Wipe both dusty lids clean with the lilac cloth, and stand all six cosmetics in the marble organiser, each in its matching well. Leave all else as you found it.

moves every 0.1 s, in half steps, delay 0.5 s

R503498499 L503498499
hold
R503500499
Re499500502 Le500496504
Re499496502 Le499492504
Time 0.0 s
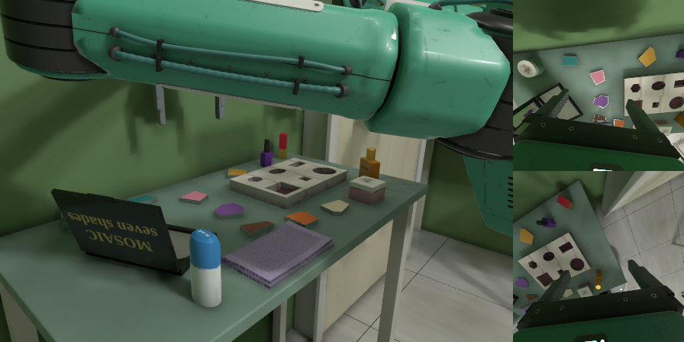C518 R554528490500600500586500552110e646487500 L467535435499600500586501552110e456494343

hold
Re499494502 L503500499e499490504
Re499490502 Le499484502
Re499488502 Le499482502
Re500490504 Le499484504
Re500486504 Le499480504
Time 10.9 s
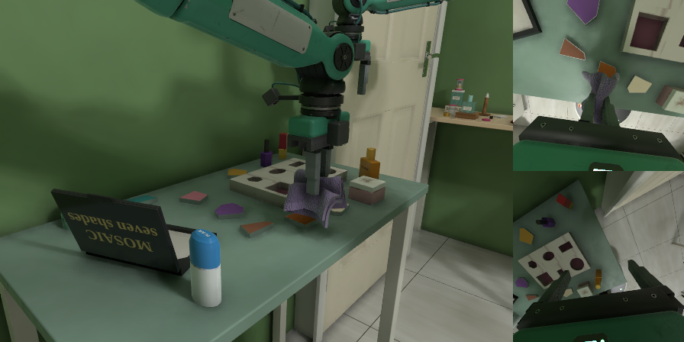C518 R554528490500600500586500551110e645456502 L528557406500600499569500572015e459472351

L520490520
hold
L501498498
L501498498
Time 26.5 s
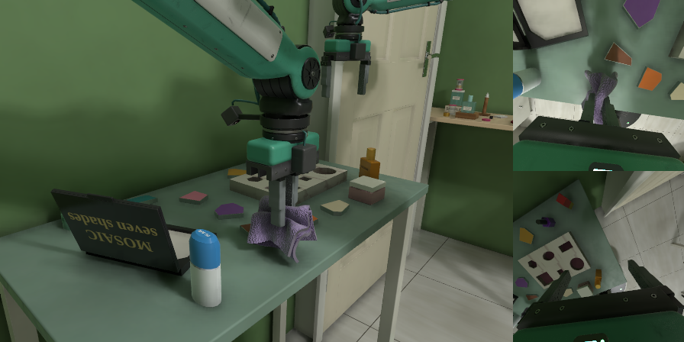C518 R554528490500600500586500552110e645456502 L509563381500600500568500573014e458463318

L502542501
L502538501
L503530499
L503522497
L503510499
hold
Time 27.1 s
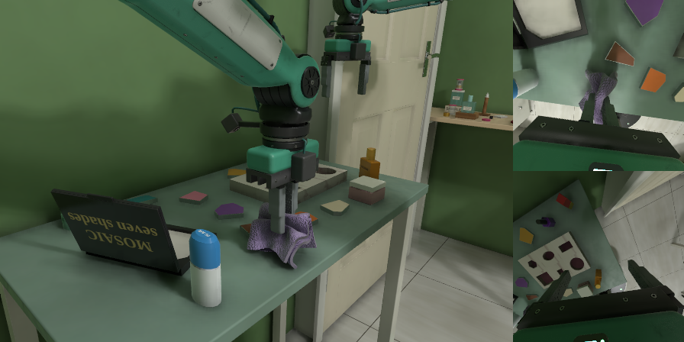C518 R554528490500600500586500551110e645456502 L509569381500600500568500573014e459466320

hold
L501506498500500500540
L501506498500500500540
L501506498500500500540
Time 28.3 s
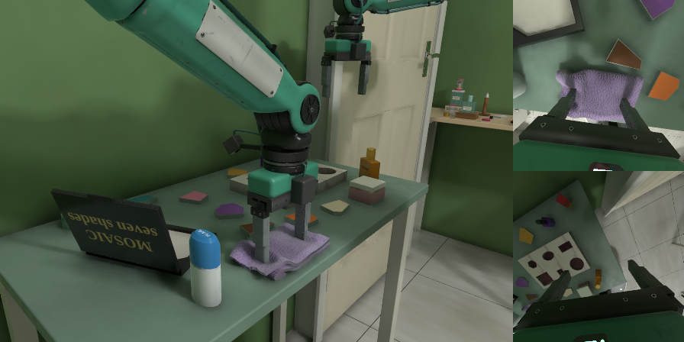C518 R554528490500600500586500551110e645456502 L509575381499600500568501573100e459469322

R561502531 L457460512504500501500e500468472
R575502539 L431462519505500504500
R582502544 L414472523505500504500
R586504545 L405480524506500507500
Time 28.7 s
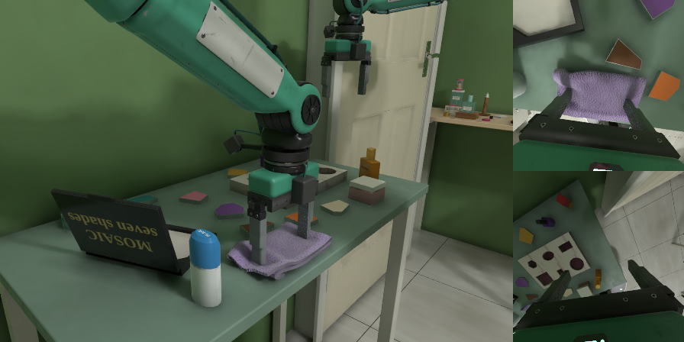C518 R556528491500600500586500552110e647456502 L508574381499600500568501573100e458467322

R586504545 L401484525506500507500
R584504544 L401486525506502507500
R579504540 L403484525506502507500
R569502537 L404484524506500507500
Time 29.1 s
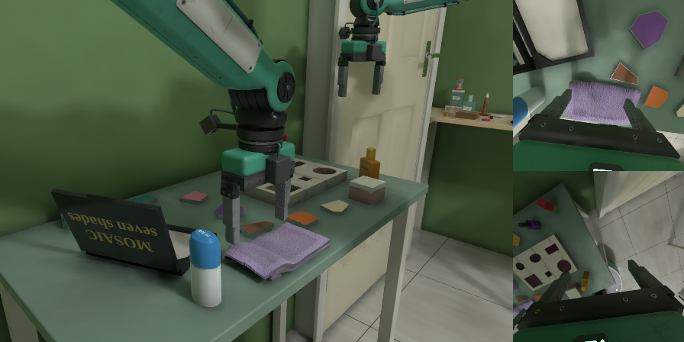C518 R570528499500600500586500551110e662455503 L494566385497600502568500573100e459460315

R551502528 L401484525505500508500
R534500517 L403486525505500508500
R518500509 L400484527506500507500e494490515
L401484525506502507500
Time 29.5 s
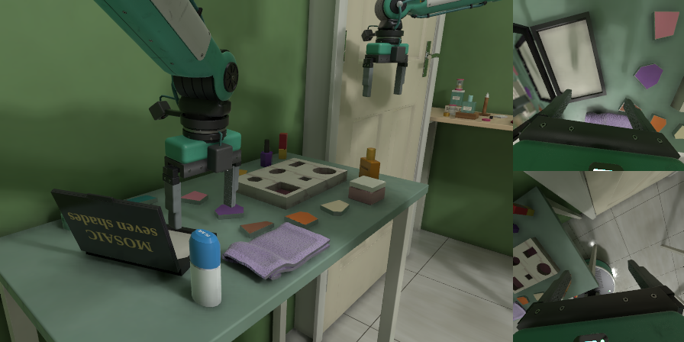C518 R588530509499600500586501552110e679455502 L473563390493600507569500573100e459457311

L402484523506502507500
L404484522506500507500
L411484522506500507500
L421488522506500507500
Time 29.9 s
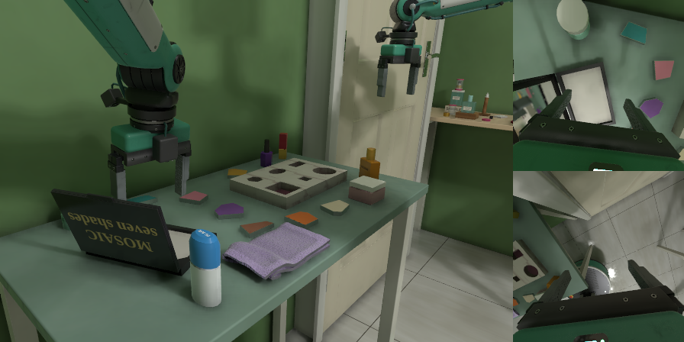C518 R596530514499600500586501552110e686455500 L451560396488599511569500573100e459455311

L445502516
L471512508501500503500
L490510505
hold
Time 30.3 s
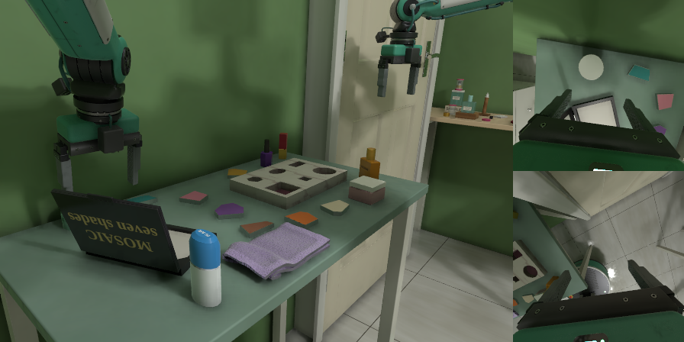C518 R596530514500600500586500551110e686455500 L429557401485598515570500572100e458455315

hold
hold
hold
R503498499
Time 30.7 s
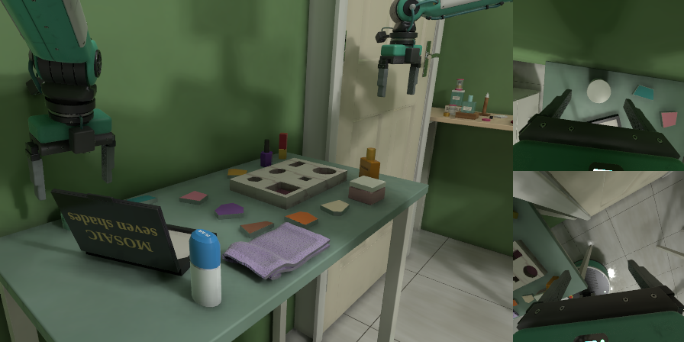C518 R596530514500600500586500551110e686455500 L421559404483597517570500572100e457456319

R505498498
hold
hold
hold
L501512503500500500478
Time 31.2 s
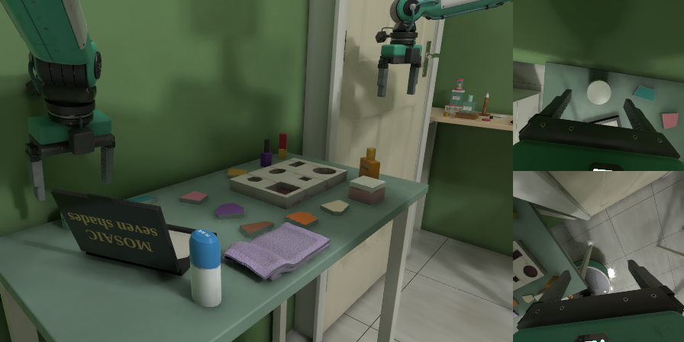C518 R596530513500600500586500551110e686455500 L421559404483597517570500572100e457456319

L500526504
L498534506
L496532505
L499526504
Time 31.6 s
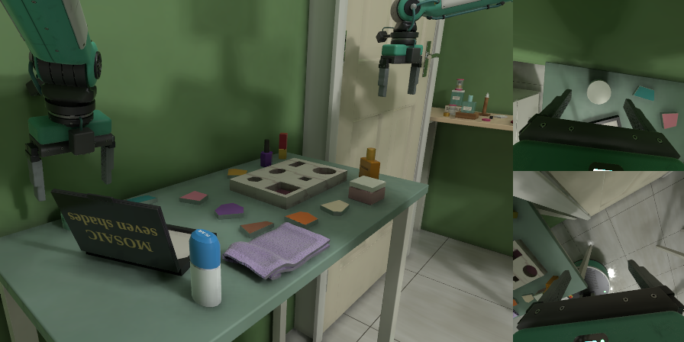C518 R596530513500600500586500551110e687455500 L421559404483597517570500572100e457456319

R503498499 L499518504e499506521
L499508502
hold
hold
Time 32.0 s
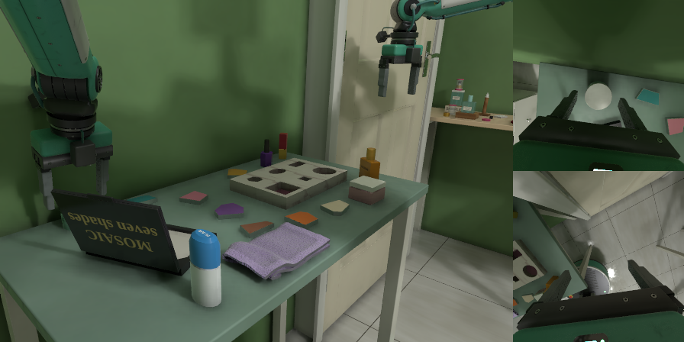C518 R596530513500600500586500551110e687455500 L420566405483597516570500572078e457460323

hold
hold
L503496499501500503470
hold
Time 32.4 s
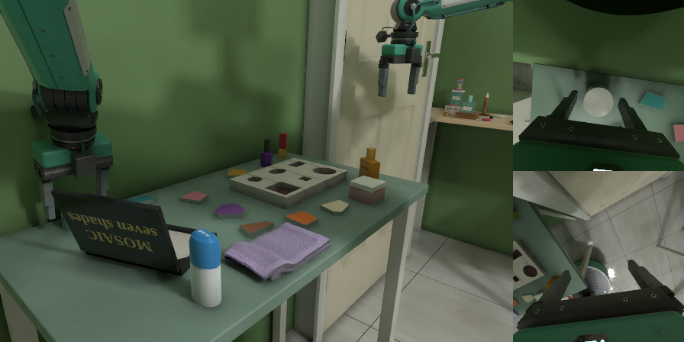C518 R596530513500600500586500551110e687454500 L420569405483597517570500572078e457460326

L503498499500500500500
hold
hold
L502498501500500500494
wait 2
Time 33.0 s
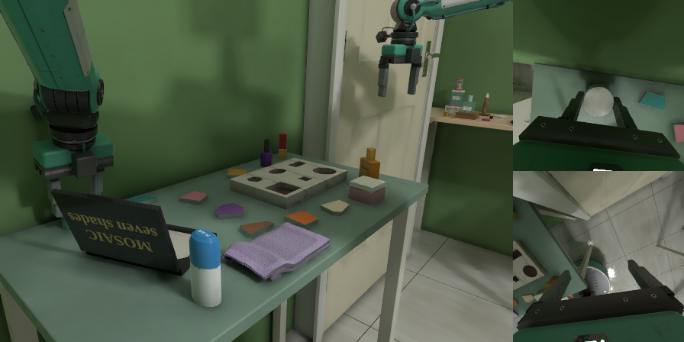C518 R596530513500600500586500551110e687454500 L420569405482597517570500572053e457460325

L508476496
L518454498
L543448512
L569458528
L586474543
L597488549e495504537
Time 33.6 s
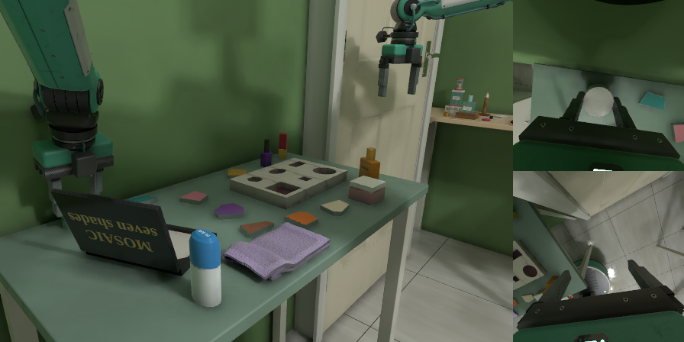C518 R596530513500600500586500551110e687454500 L420568405482597517570500572053e457460324

L601496551e494504545
Re495494502 L601496549500498500500e495506547
L601498549
L599496548
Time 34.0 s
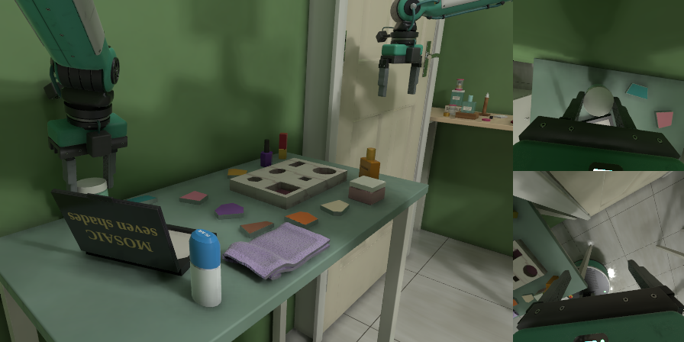C518 R596530513500600500586500551110e687454500 L430559409482597517569500572053e457457322

L601496549
L599496548499500497500e503516572
L599498548e505514577
L599496548
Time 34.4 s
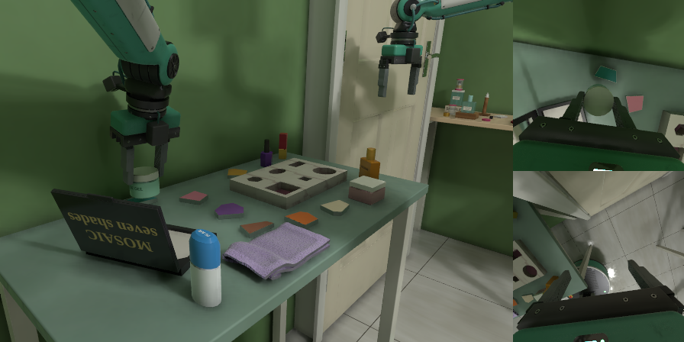C518 R596530514500600500586500551110e686453500 L452558421481597517569501573053e456459332

L599496548
L599496548
L601498549500498500500e524524588
L599498548e529520592
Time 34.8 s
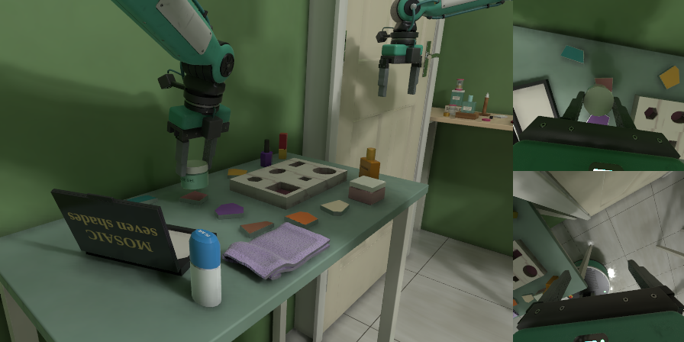C518 R596530513500600500586500551110e686453500 L473558432482597516569500573053e456462346

L597496549e535520590
L599496548e542524588
L599496548e547524586
L598496547e553524586
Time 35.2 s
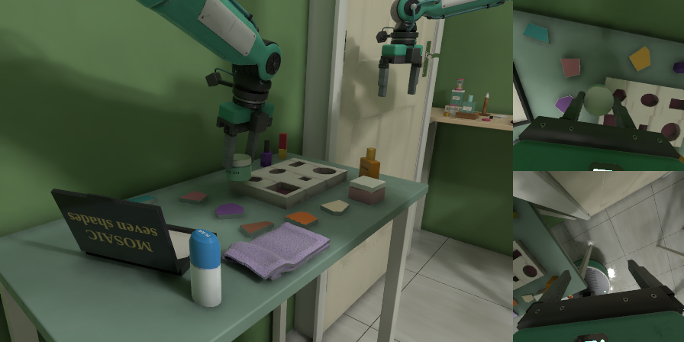C518 R596530513500600500586500551110e686453500 L495558443482597516568500573053e460468364

L592496545e555522581
L586498543e554520572
L565498531e544514553
L542496518
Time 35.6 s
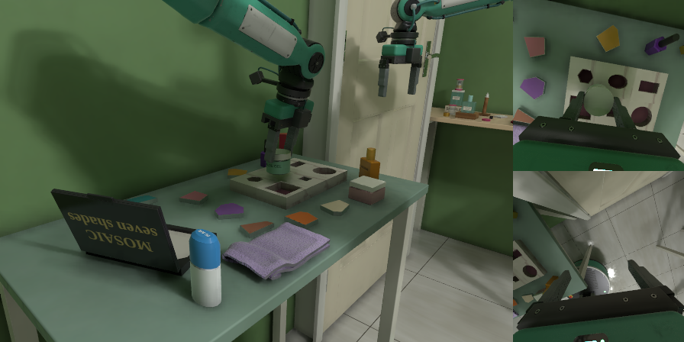C518 R596530514500600500586500551110e686453500 L517558454482597516568501574053e469473383

L519496507
hold
hold
L498498499500498500500
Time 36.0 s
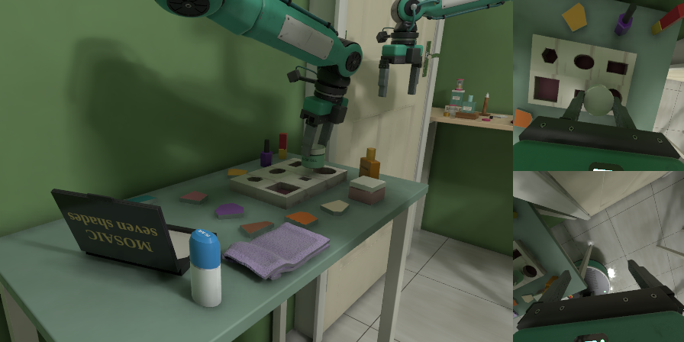C518 R597530514500600500586500551110e686453500 L536557464482597516568501573053e480476398

hold
L501498498
L502504501503500503500
L501512503
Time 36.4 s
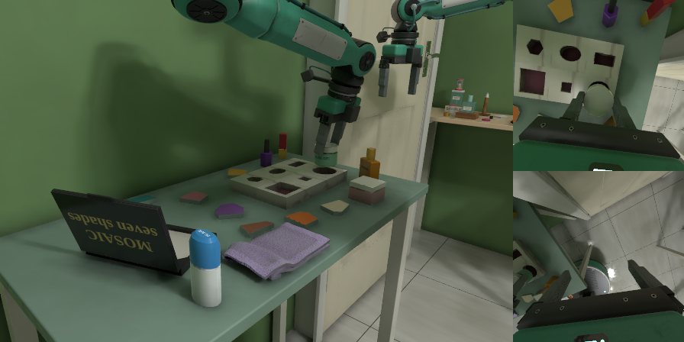C518 R596530514500600500586500551110e686453500 L540557466482597516568500574053e481477400

L501516503503500503500
L500516500
L501516496
L500516496
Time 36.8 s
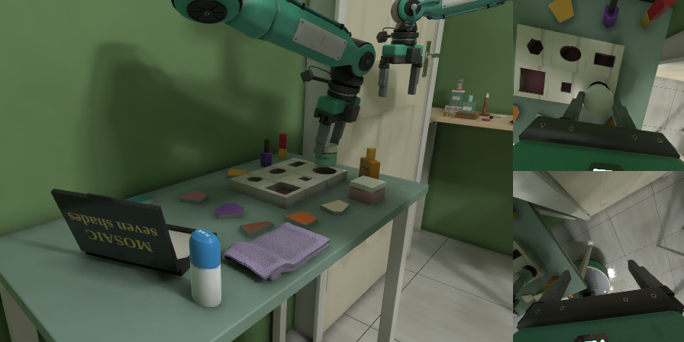C518 R597530514500600500586500551110e687453500 L540557466482597516567500574053e482477400

L499516497
L499516497
L501514498
L501510498
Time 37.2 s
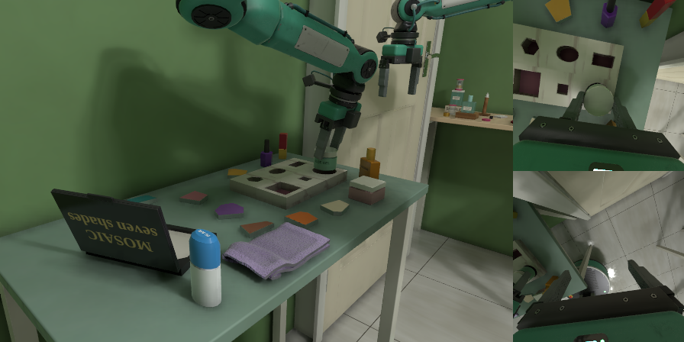C518 R597530514500600500586500551110e686453500 L540561467479596518567501574053e483480400

hold
hold
hold
hold
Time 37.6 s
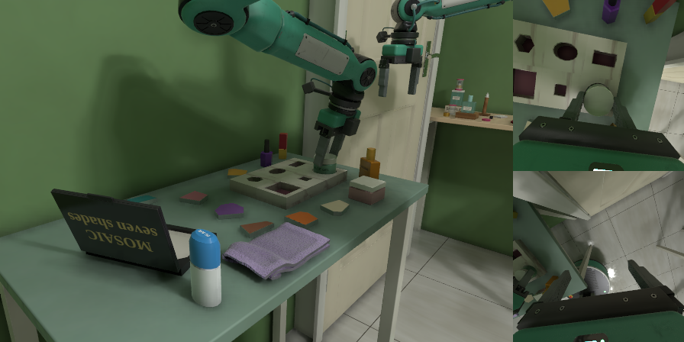C518 R597530514500600500586500551110e686453500 L540565467479596518567501574053e484482400

L499498497
L498498495
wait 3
L499498497500500500514
hold
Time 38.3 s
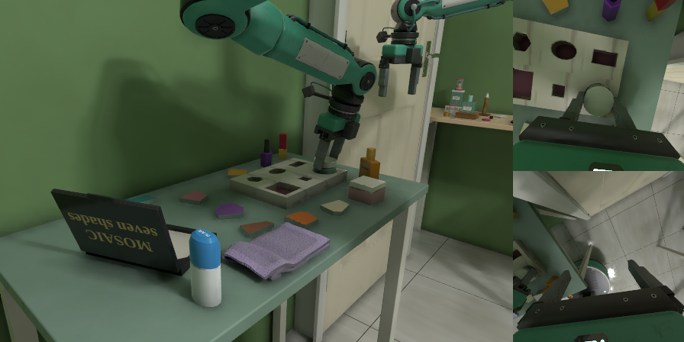C518 R597530514500600500586500551110e686453500 L540566467480596518567501574053e484482400

hold
hold
hold
hold
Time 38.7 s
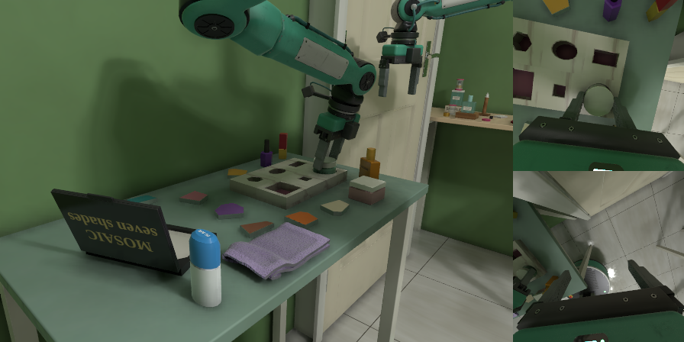C518 R597530514500600500586500551110e686453500 L540566467480596518567500574061e484482400

L504480495500500500511e498486506
L509460488e492476505
L517440478495502496500e485472499
L523432468493504491500e484470496
L532444450490504488500
L541464432486504486500
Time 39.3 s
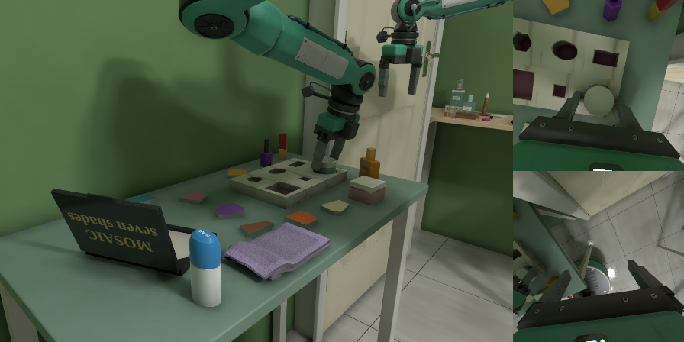C518 R596530514500600500586500551110e686453500 L540565466480596518567501574070e484481400

L549492420484506485500
L550514418486506486500e496522483
L541532430488504487500e501528485
L533542446490504488500e502532484
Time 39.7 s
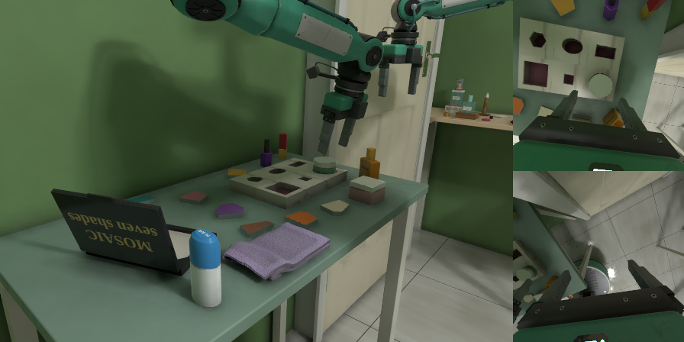C518 R597530514500600500586500551110e686453500 L545552460486598514569500573078e480475399

L518540468492502493500
L508530486
L501516496
hold
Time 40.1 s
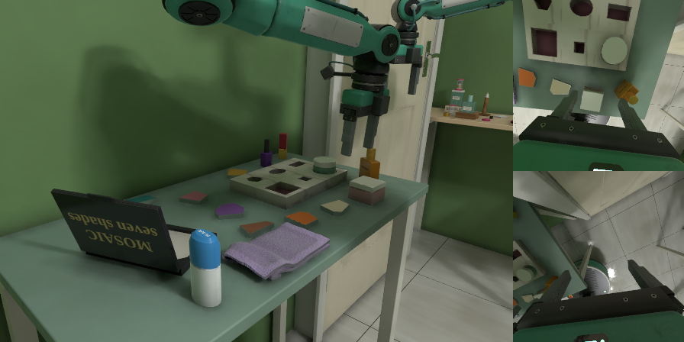C518 R597530514500600500586500551110e686453500 L555555443496600504572500570078e479480395

hold
hold
L500518494501500498500
L502536490
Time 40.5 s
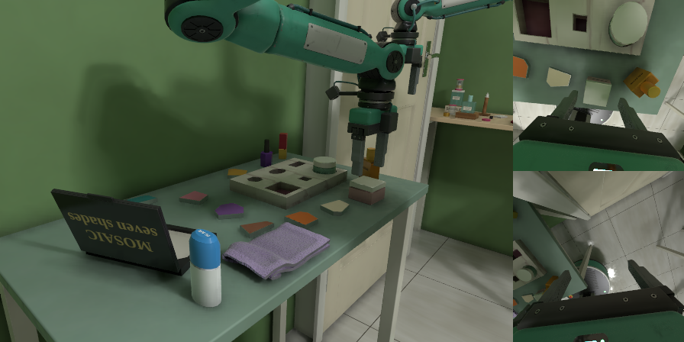C518 R596530514500600500586500551110e686453500 L558562439499600500572501569078e480484394

L502538490501502498500
L502528494
L501514498
hold
L499500497
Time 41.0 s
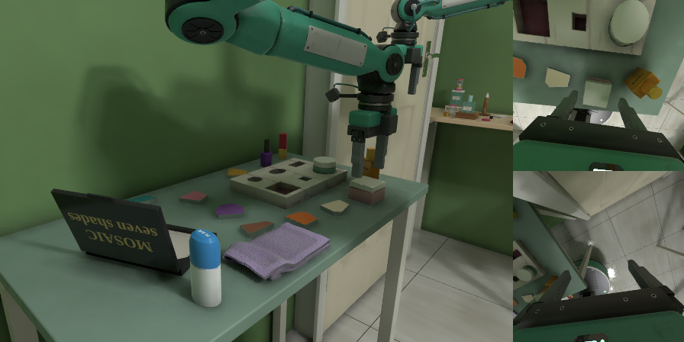C518 R597530514500600500586500551110e686453500 L558565439500600500572500569078e481487393

hold
hold
hold
L501498498500500500470
